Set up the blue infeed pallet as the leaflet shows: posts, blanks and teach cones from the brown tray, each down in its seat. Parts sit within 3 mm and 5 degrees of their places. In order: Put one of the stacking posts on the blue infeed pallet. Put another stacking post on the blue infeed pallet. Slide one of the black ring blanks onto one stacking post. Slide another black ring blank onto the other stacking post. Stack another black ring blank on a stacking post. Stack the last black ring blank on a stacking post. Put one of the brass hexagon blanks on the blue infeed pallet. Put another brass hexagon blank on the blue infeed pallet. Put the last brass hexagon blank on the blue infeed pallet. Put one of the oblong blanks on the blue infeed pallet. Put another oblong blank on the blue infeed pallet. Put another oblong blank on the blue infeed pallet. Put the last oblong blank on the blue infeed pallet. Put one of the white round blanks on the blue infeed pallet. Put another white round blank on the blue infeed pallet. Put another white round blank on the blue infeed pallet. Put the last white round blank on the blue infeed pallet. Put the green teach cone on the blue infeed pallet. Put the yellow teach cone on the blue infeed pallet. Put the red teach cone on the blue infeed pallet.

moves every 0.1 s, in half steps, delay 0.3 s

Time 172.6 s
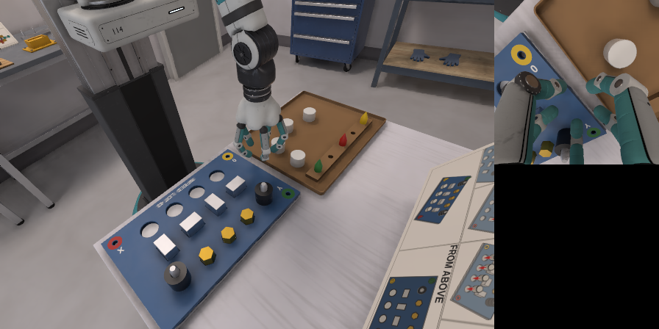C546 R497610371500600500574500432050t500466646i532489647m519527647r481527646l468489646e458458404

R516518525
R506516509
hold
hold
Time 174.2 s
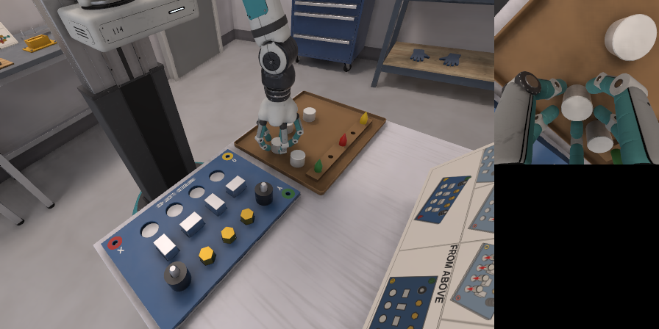C546 R510621389500600500574500432050t500466646i532489647m519527647r481527646l468490647e469467410

hold
Ri495501500m497496500r502496500l505501500
Rt500504500i495501500m497496500r503496500l505501500
Ri495501500m497496500l505501500
Rt500504501i495502500m500499500r503496500l502501500
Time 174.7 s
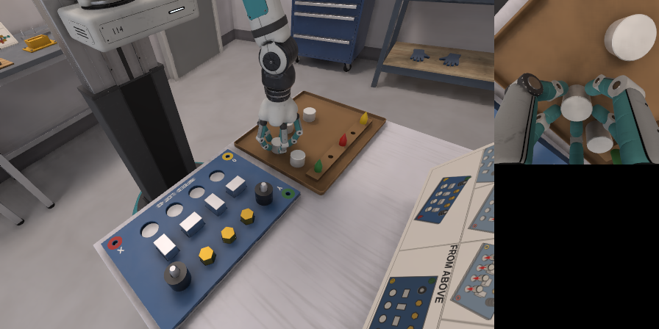C546 R510621389500600500574500432044t500469646i529491647m517524647r482524646l472491647e469467410

Rt500504501i500501500r501500500l500500499
Rt500501500i498501499m498497499r501499499l503502499
Rt500509495i485505492m489486492r509488492l516506492
Rt500518490i472509484m482475483r517477484l528509484
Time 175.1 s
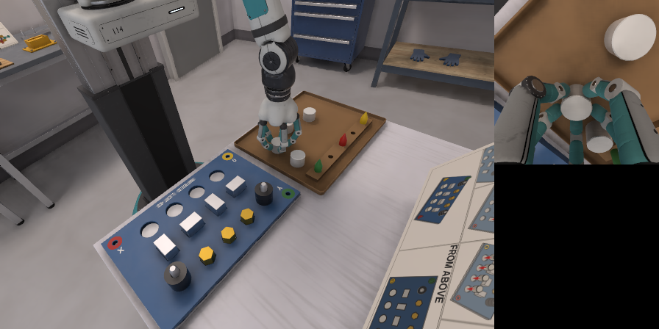C546 R510621389500600500574500432037t500473647i525492647m516521647r484521647l475491647e469467410

Rt500524485i466511476m478470475r521471477l535511476
R497496500t500523486i467511477m479471476r520472478
R497484500r520473479
R492470497t500522487l533511477
R475460486
R455456474
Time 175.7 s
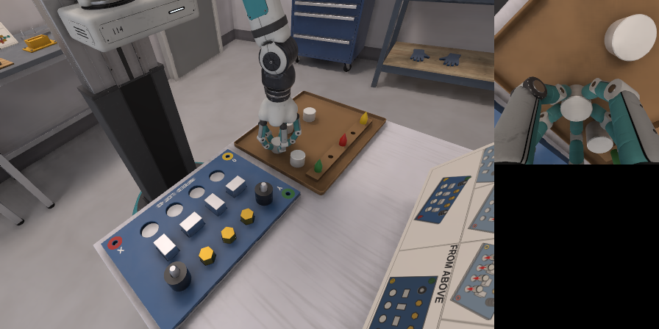C546 R510621389500600500574500432033t500475646i523492646m514520646r486520646l477492646e469467410

R433464460
R416476452
R410488447
R408494446
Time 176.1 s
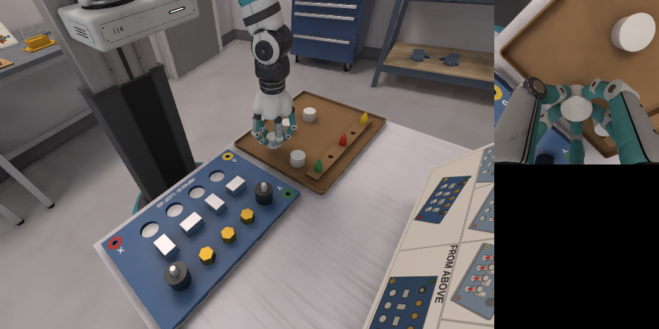C546 R505614386500600500574500433033t500475646i523492646m514520646r486520646l477492646e464460410

R408498446
R411502448
R421506456
R435510464
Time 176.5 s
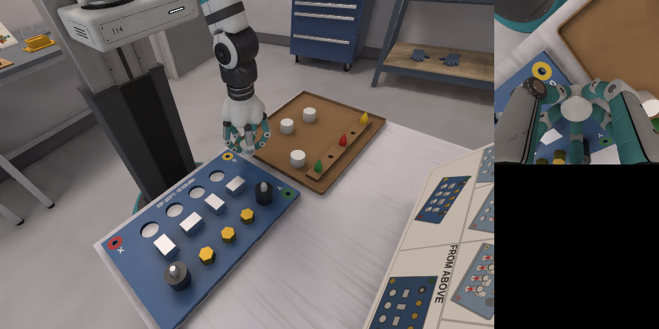C546 R486611375500600500574500432033t500475646i523492646m514520646r486520646l477492646e453455402

R460516477
R482520491
R494512498
hold
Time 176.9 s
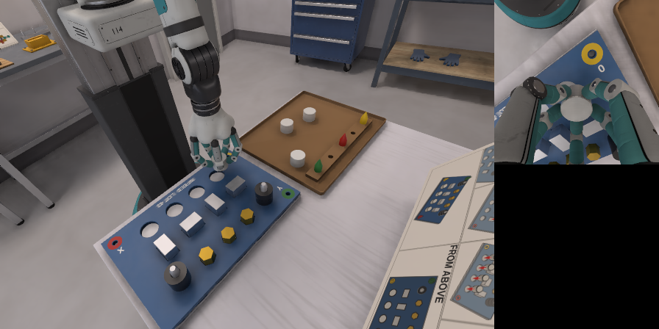C546 R469612364501600500574500433033t500475646i523492646m514520646r486520646l477492646e445455393

hold
R498504499
R500508497500502500500
R500508500
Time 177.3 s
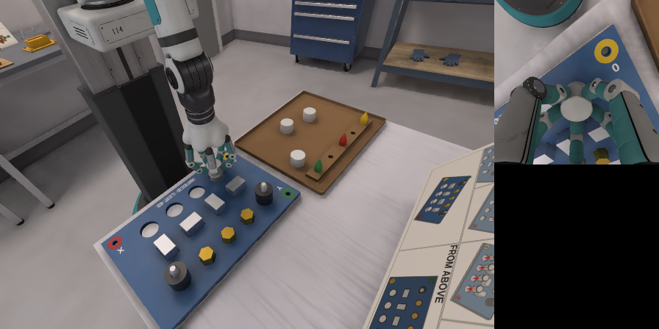C546 R467615363500600500574500433033t500475646i523492646m514520646r486520646l477492646e444457391

R500506500
R498508499i468511478m478472477
R497510500
R499512502
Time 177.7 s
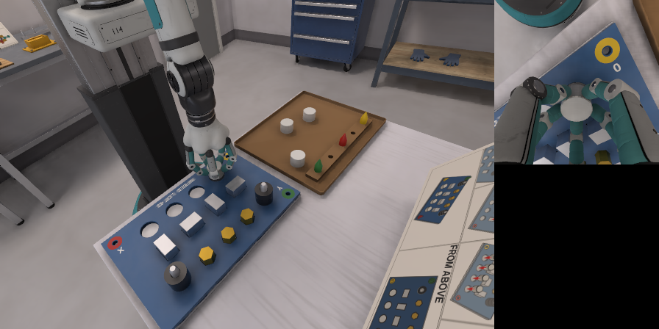C546 R467617363500600500573500432033t500475646i523492646m514520646r486520646l477492646e445458390

R499512502
hold
R497500500
hold
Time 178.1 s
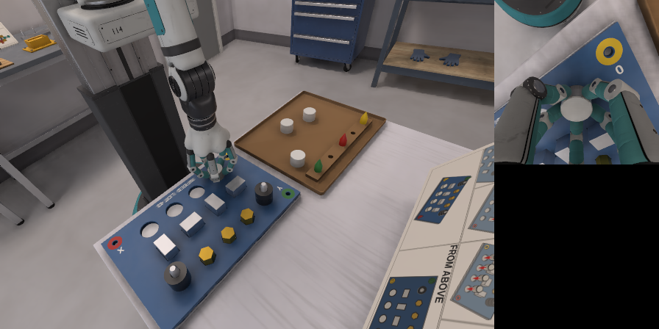C546 R467619363500600500573500432033t500475646i523493646m514520646r485520646l477492646e446460389

hold
Rt500512494i482506491m488485490r511485491l518506491
Rt500499500i499500500m500499500r500499500l501500500
Ri501500500m500501500r500501500l499500500
hold
Rt500500499i500500499m500500499r500500499l500500499
Rt500499500i500500499m500500499r500500499l500500499
Rt500498500i502499500m501502500r499502500l498499500
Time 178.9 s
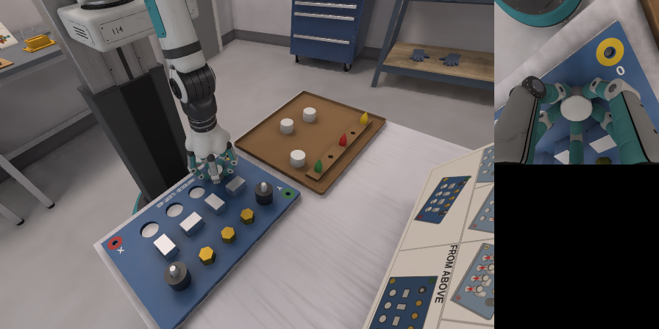C546 R467620363500600500573500432037t500473646i525492647m515521647r484521646l475491647e446461389

Rt500498500m501502500r499502500
R497492500
R497478500i502500500m502502500r499501500l498500500
R502466501i502500500l498500500
R506458502t500499501r499501501
R525462506i501499500
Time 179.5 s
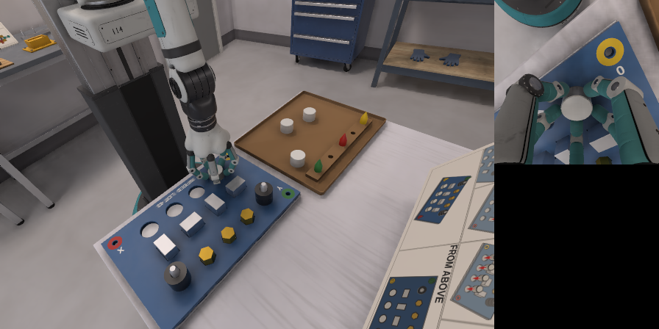C546 R467619363500600500573500432041t500471646i527491646m516523647r483523646l473491646e446461389

R552474511500498500500
R576486515500496500500
R593494520
R602496521500498500500
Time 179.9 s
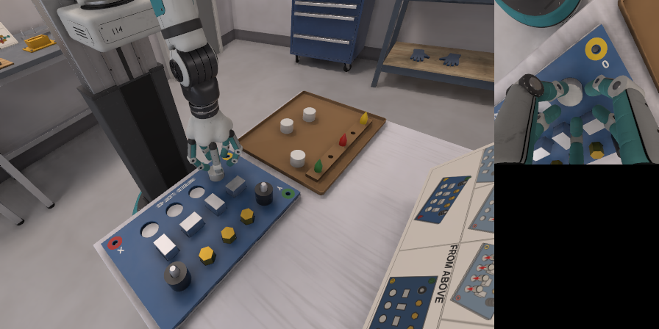C546 R471611364500600500573500432044t500470647i529491646m518525647r482524647l471491646e445455393

R604496521
R602500521500496497500
R602500521
R596504519501496498500
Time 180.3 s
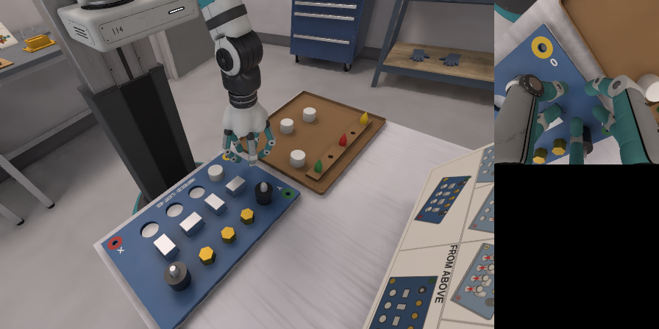C546 R493610368499600500575500434045t500470647i529490646m518525647r482524647l471491646e454457399

R584510518
R562514511
R535518506
R512516504
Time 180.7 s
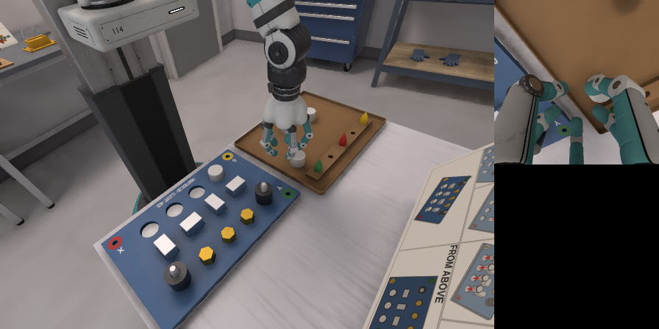C546 R515611373500600500577500436045t500470647i529490646m518525647r482524647l471491646e464464405

R502506501
hold
hold
hold
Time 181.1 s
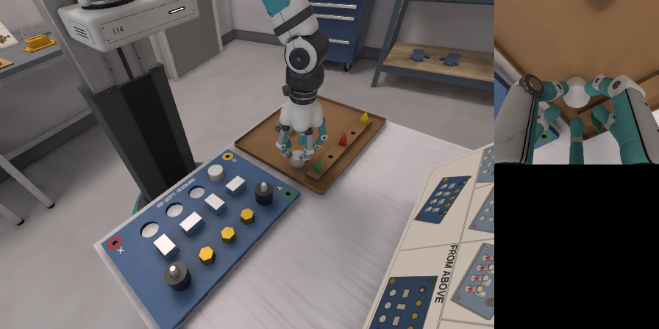C546 R522615374500600500577500436045t500470647i529490646m518525647r482524647l471491646e469471406

hold
hold
R496498499
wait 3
R497510500
R499522502
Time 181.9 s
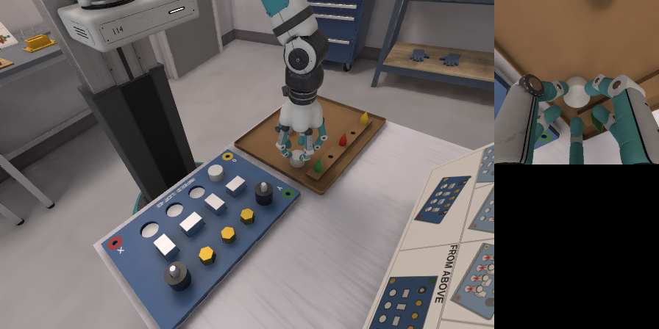C546 R522615374500600500577500436045t500470647i529490646m518525647r482524647l471491646e469471406

R499528502
R497524500
R497514500
R498502499
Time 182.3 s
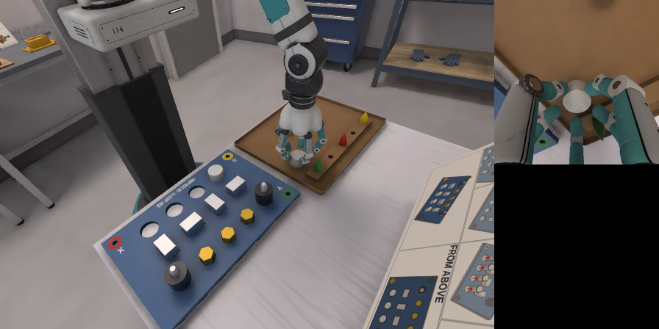C546 R522618374500600500577500436045t500470647i529490646m518525647r482524647l471491646e470473405

hold
hold
R497498500t500504500i498501500m498497500r502497500l503501500
Rt500505500i496501500m497496500r503496500l504501500
Rt500505500m497496500r503496500l504501500
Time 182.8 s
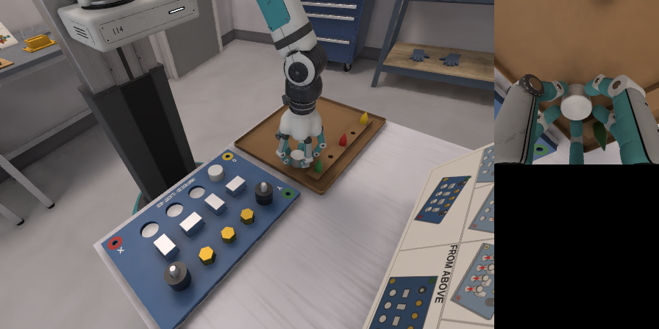C546 R523621374500600500577500436045t500470647i529490646m518525647r482524647l471491646e471476405

Rt500505500i496501500m497496500r503495500l505501500
Rt500500499i496502500m500500499r501499499l505502500
Rt500502499i499501500m498498499r502497499l502501499
Rt500511495i487505494m490487493r510487492l514505493
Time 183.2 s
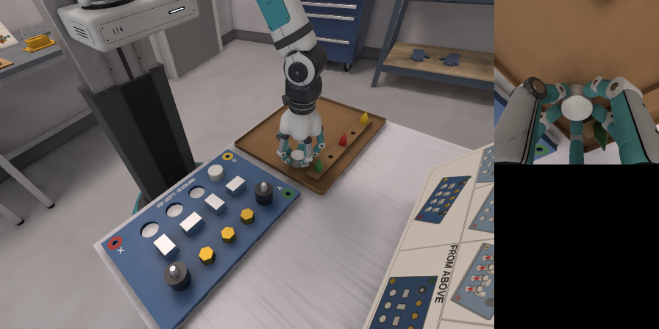C546 R523621374500600500577500436037t500474647i526491646m516522647r484522647l475492647e471476405

Rt500521489i475508484m483476484r517476483l525508484
Rt500526485i467510477m479470477r522470476l533511477
Ri468510478r521472477l532511478
R497490500i469510479m480472477
R497478500
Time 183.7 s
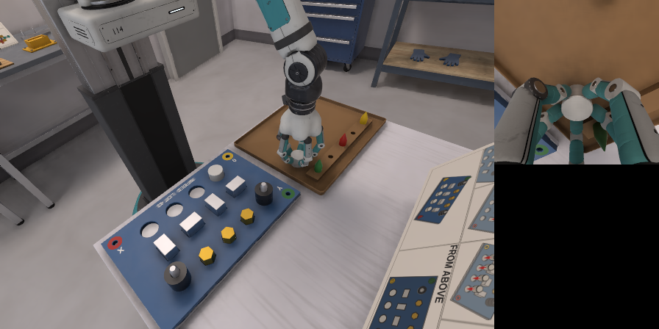C546 R522621374500600500577500436034t500476646i524492646m515521646r485520646l477492646e471476405

R488462496
R470444490
R444442481
R420454473
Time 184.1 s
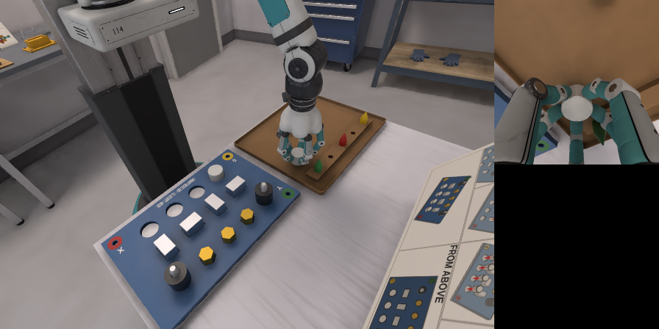C546 R522618374500600500577500436033t500476646i524492645m515520646r485520646l477492646e470474405

R407468468
R402478464
R399488464
R399494464499498502500
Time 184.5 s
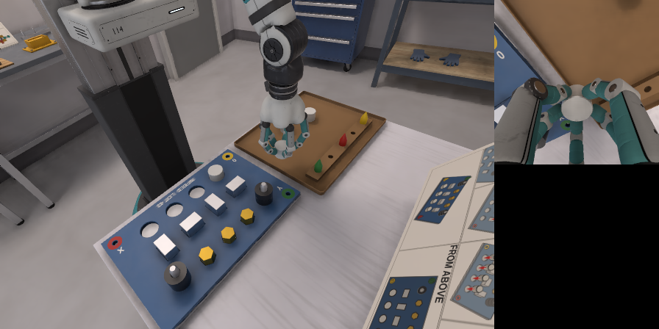C546 R509608369501600500577500436033t500476646i524492645m514520646r485520646l477492646e462463404

R399498464
R399500464
R399504464
R399508464
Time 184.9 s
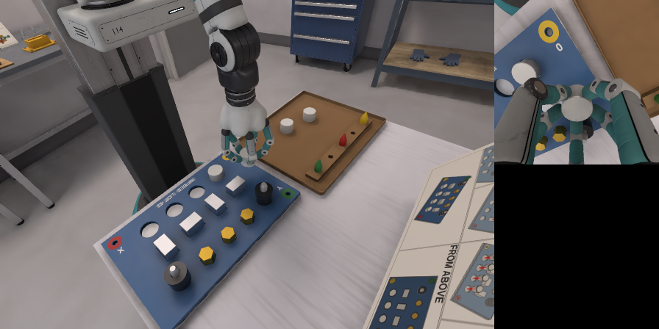C546 R487606361501600500577499436033t500476646i524492645m514520646r485520646l477492646e451455399

R408516469
R422528474
R446532482
R473530492i469509479m481472478l531511479
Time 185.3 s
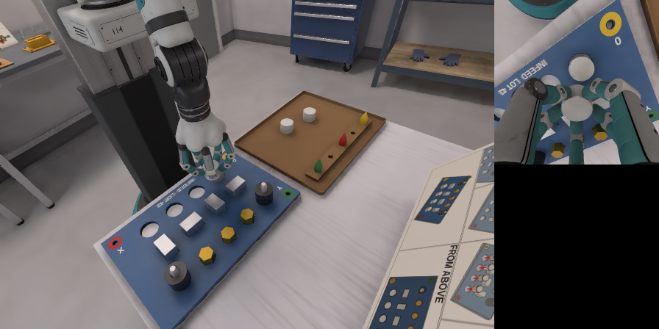C546 R465607353501600500577499436033t500476646i524492645m514520646r485520646l477492646e440453392

R494522498
hold
hold
hold
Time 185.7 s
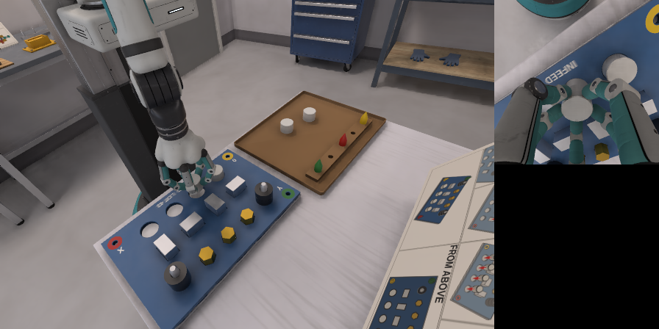C546 R455614349500600500577500436033t500476646i524492645m514520646r485520646l477492646e435457385

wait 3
R499498502
hold
hold
R498504503
R498508503
R498508503
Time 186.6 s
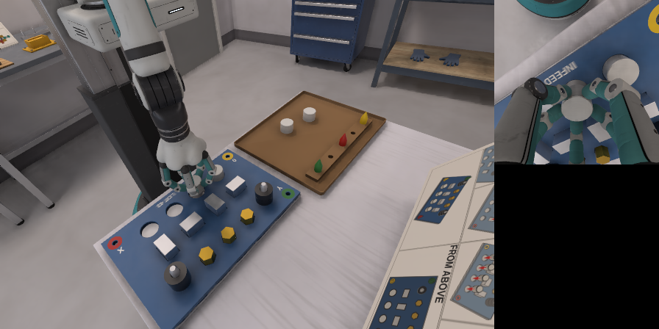C546 R455615350500600500577500436033t500476646i524492645m515520646r485520646l477492646e436458384

R499508502
R499508502
R497508500
R497510500
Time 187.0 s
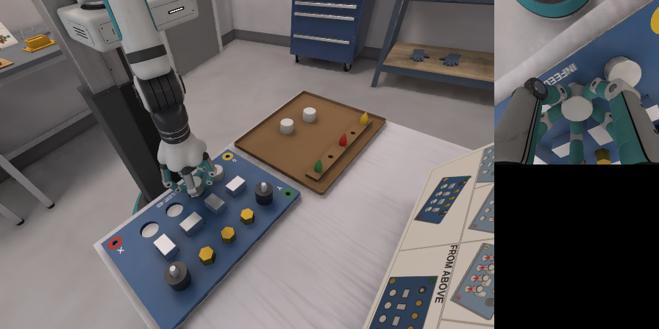C546 R455617350500600500577500436033t500476646i524492645m515520646r485520646l477492646e436459384

R499512502
R499508502
hold
hold
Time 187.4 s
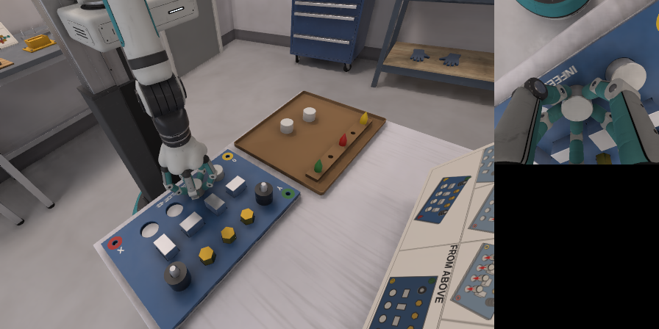C546 R455619350500600500577500436033t500476646i524492645m515520646r485520646l477492646e437461382

Rt500513494i483504491m489484491r512485491l517506491
Rt500499500i499500500m500499500r500499500l501500500
Ri501500500m500501500r500501500l499500500
hold
Rt500500499i500500499m500500499r500500499l500500499
Rt500499499i500500499m500500499r500500499l500500499
Rt500497500i502499500m502502500r499502500l498499500
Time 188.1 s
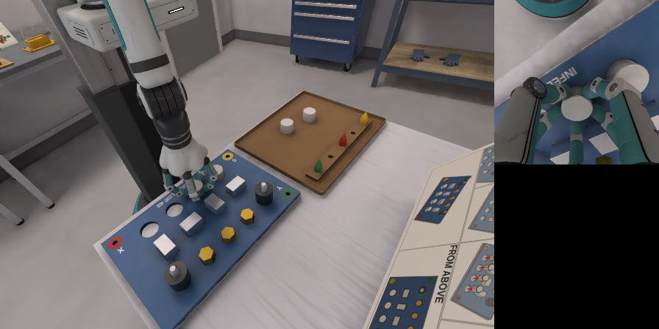C546 R455620350500600500577500436037t500474646i525492646m516522647r484521647l475492646e437462382

Rt500497500i503499500m502502500r498502500l497499500
hold
Ri501500500
R500492500r500501500
R500478500i500500501
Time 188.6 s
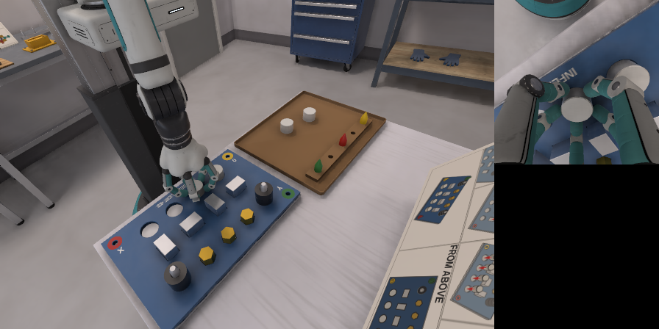C546 R455620350500600500577500436041t500471646i527491646m517524646r483523647l473491646e437462382

R500466503
R502460507t500499501i501500501l499500501
R514462518
R535474534
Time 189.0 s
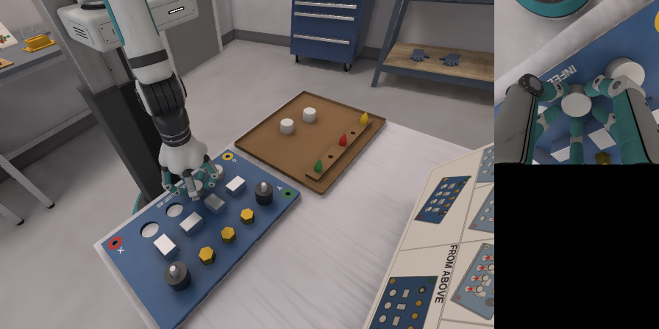C546 R455617350500600499577500436044t500470646i528491646m518524646r482524647l472491646e437461383

R553486552
R566494565
R572496571
R572498574
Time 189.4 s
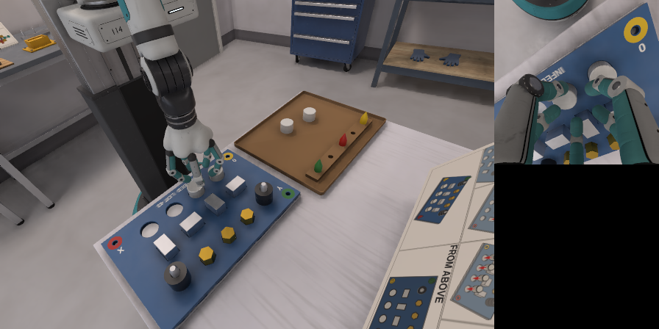C546 R461611355500600499577500436044t500469647i529491647m518524646r482524647l471491647e438455389

R573498572501500498500
R574498571
R574498571
R573498572
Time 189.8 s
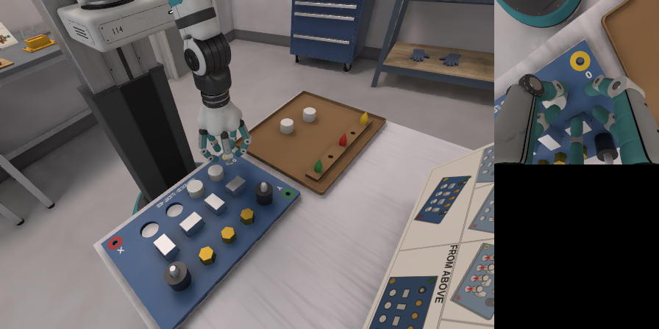C546 R477610371499600499577500436044t500469647i529491647m518524646r482524647l471491647e448453398

R572498571
R572498571
R572500571
R573502570
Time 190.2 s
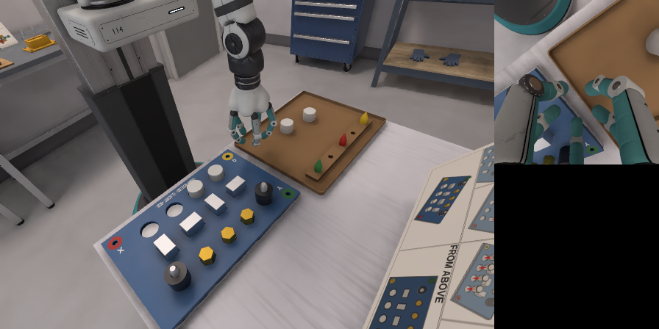C546 R494610387500600499577500436044t500469647i529491647m518524646r482524647l471491647e458454409

R568504566
R558508559
R543514542
R522518524
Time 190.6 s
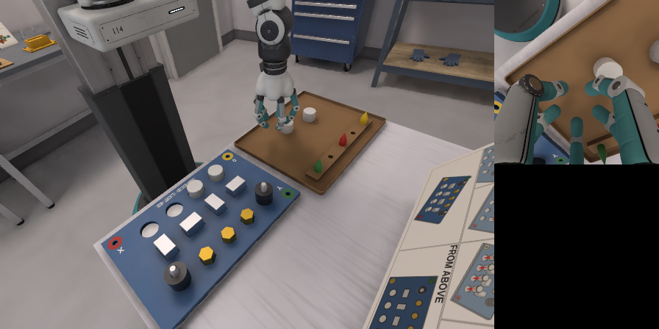C546 R511611403500600499577500436044t500469647i529491647m518524646r482524647l471491647e466457420

R507514510
R500506503
hold
hold
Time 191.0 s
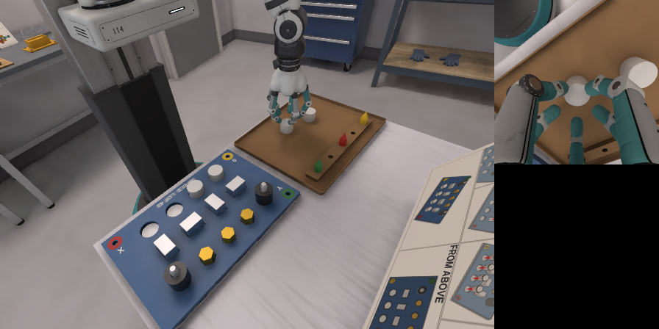C546 R519614412500600500577500436044t500469647i529491647m518524646r482524647l471491647e472462425

hold
hold
hold
R497498498
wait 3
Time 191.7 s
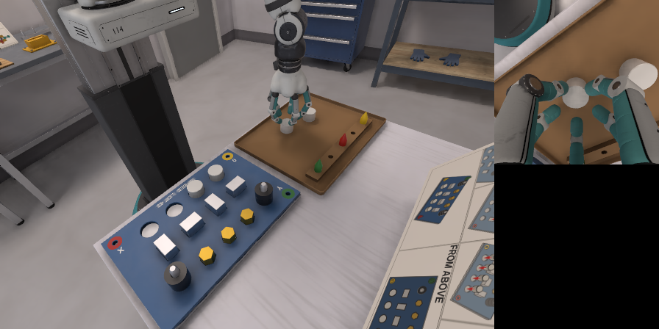C546 R519615412500600500577500436044t500469647i529491647m518524646r482524647l471491647e472462425

R497510500
R494522501
R496528499
R497526500
R497516500
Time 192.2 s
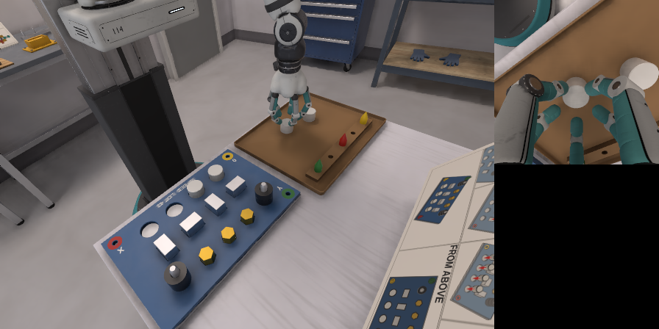C546 R519616411500600500577500436044t500469647i529491647m518524646r482524647l471491647e473463425

R497504500
hold
hold
Rt500502500i498500500m500499500r501499500l503501500
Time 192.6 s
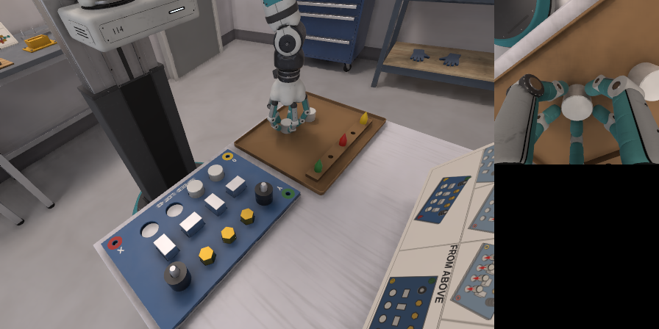C546 R519621412500600500577500436044t500469647i529491647m518524646r482524647l471491647e475467424

Rt500506500i495501500m498497500r503496500l506502500
hold
Rt500506500i495502500m497497501r503496500l506502500
Rt500501500i499500500m497497501r500499500
Rt500506497i493502497m496495497r504494497l508502496
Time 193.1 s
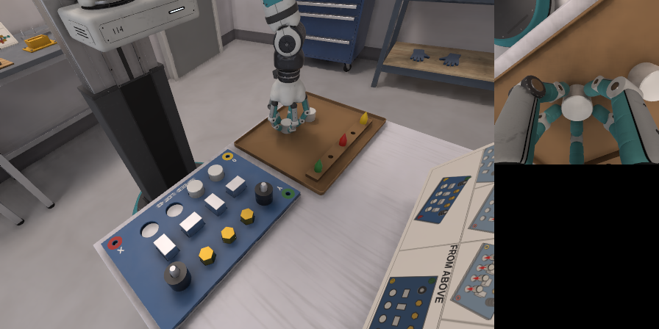C546 R519621411500600500577500436040t500473647i527491647m517523646r484523647l474492647e475467424

Rt500515492i480506489m488483489r513482489l521506488
Rt500524486i469510479m482474479r519473479l531510478
R497496500t500525485i466511477m480472477r520472477l533511476
R497484500i467511478m480473478l533510477
R495470496r519473479l532510478
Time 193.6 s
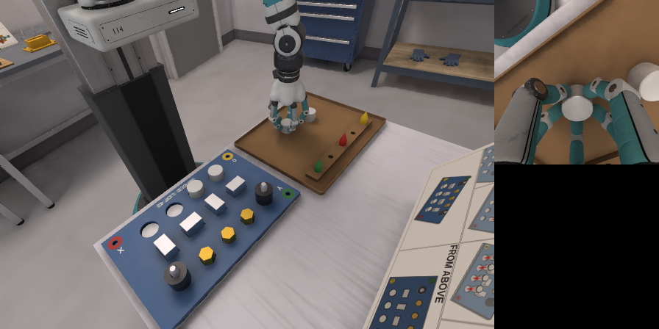C546 R519621411500600500577500436035t500475647i525492647m515521647r485521646l477493647e475467424

R480456483
R464448468
R446452449
R432462437
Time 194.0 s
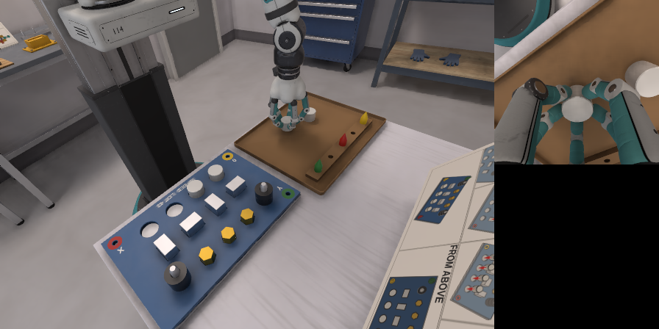C546 R519618411500600500577500436033t500476646i524492646m515520646r486520646l477493646e474465425

R427474430
R424482428
R424488428
R424490428
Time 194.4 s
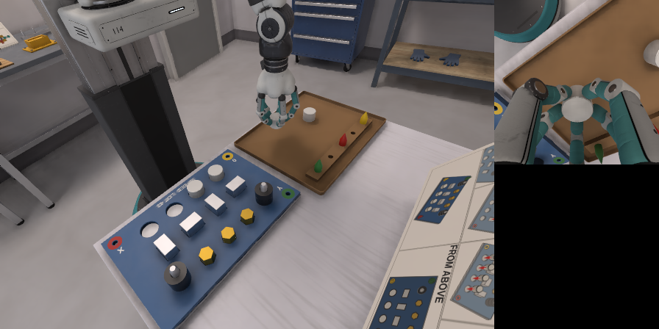C546 R508609401500600500577500436033t500476646i524492646m515521646r486520646l477493646e464455419

R422494427
R422496427
R424498428
R424498428
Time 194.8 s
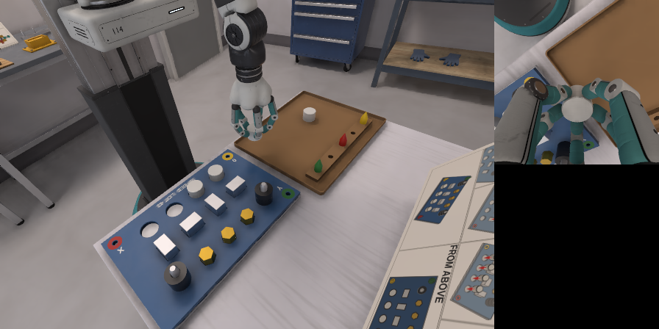C546 R492606385501600500577500436033t500476646i524492646m515521646r486520646l477493646e455451409

R422500427
R422500427
R424500428
R424502428
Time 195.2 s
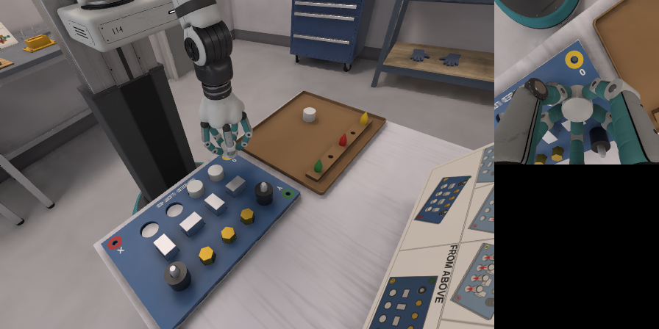C546 R475606368501600500577500436033t500476646i524492646m515521646r486520646l477493646e445450399

R424508428
R427512430
R436522442
R449530454
